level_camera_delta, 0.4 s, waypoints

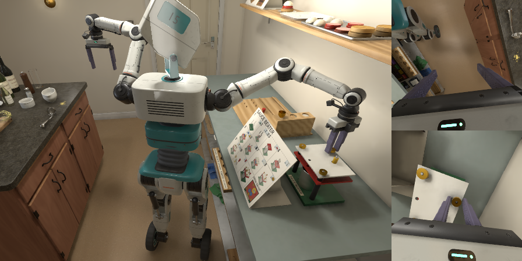R 612 647 796, 0 100 0, 96 0 29, 37. L -561 452 1355, 0 100 0, -98 0 18, 128. Base. Camera 835, 0 56 83, 100 1 0

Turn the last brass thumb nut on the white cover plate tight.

R500500500500501500463 B500500500
